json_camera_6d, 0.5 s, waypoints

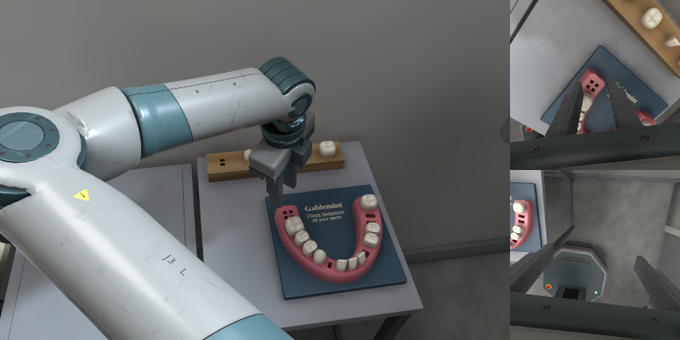R 452 -59 664, 0 62 78, 100 -3 2, 128. L 52 38 813, 5 57 82, 55 -70 46, 38. Camera 1506, 0 -62 -78
{"right": {"position": [0.452, -0.059, 0.664], "rotation": [-0.033, -0.780, 0.625, 0.999, -0.028, 0.018], "gripper": 0.128}, "left": {"position": [0.052, 0.038, 0.813], "rotation": [-0.835, -0.424, 0.351, 0.548, -0.702, 0.455], "gripper": 0.038}}

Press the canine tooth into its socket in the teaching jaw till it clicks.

{"right": {"position": [0.453, -0.059, 0.664], "rotation": [-0.033, -0.781, 0.624, 0.999, -0.027, 0.019], "gripper": 0.128}, "left": {"position": [-0.006, -0.049, 0.898], "rotation": [-0.999, 0.033, -0.025, -0.041, -0.833, 0.551], "gripper": 0.038}}
